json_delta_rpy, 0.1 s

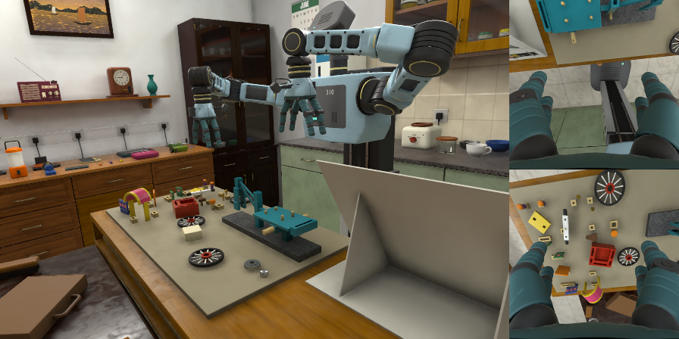R 502 -186 243, 0 0 -100, 0 100 0, 112, tips 19 -66 131, 19 66 131, -19 66 131, -19 -66 131. L 370 180 299, 0 0 -100, 0 -100 0, 112, tips 19 66 131, 19 -66 131, -19 -66 131, -19 66 131. Base. Camera 923 892 404, -48 -85 -23, -86 50 -6

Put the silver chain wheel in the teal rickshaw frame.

{"base": {"forward": 7.0, "left": 26.6, "turn_left": 1.0}}
